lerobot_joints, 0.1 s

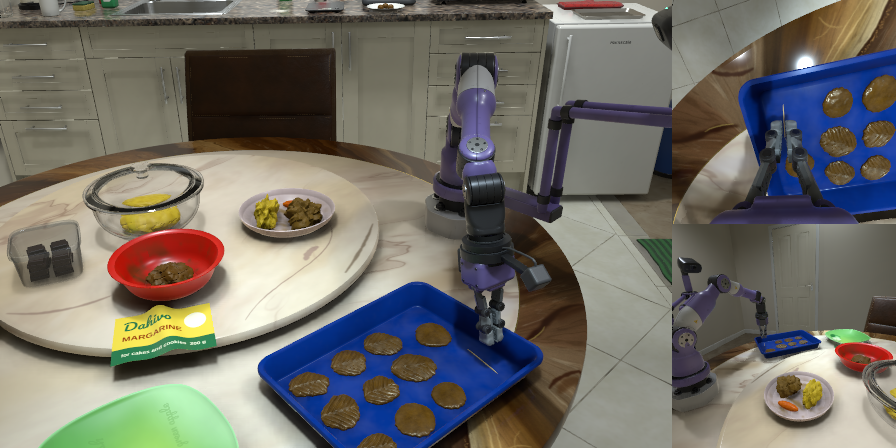R joints -37 44 72 -13 55 -30, 330 298 26, 4 19 -98, 98 -21 0, 4. Camera 943 660 567, -59 -65 -47, -73 68 -2
{"j1.pos": -37.1, "j2.pos": 44.4, "j3.pos": 71.9, "j4.pos": -12.8, "j5.pos": 54.5, "j6.pos": -29.8, "grip.pos": 5}

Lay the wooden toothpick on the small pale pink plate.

{"j1.pos": -37.2, "j2.pos": 45.0, "j3.pos": 71.8, "j4.pos": -12.6, "j5.pos": 54.0, "j6.pos": -29.9, "grip.pos": 9}
